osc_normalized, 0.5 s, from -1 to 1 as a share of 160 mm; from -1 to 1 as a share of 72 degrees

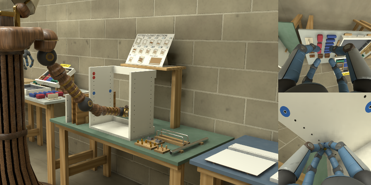R 716 -605 129, -12 -99 -1, 0 1 -100, 5, tips 0 -12 179, 13 0 179, 0 13 179, -11 0 178. L 498 601 463, 38 15 -91, -65 74 -15, 49, tips 0 35 179, 35 0 179, 0 -34 179, -35 0 179. Base. Camera -1247 -1972 726, 79 58 -16, 59 -80 2

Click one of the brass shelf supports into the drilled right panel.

[-0.011, -0.070, -0.002, 0.000, 0.000, 0.000, 1.00, -0.006, 0.040, -0.039, -0.056, -0.001, -0.051, -0.010, -0.058, -0.058, 0.060, 0.007, -0.059, -0.001, 0.002, -0.001, 0.000, 0.000, 0.000, 0.49, 0.000, 0.000, 0.000, 0.000, 0.000, 0.000, 0.000, 0.000, 0.000, 0.000, 0.000, 0.000, -0.001, 0.002, 0.001]
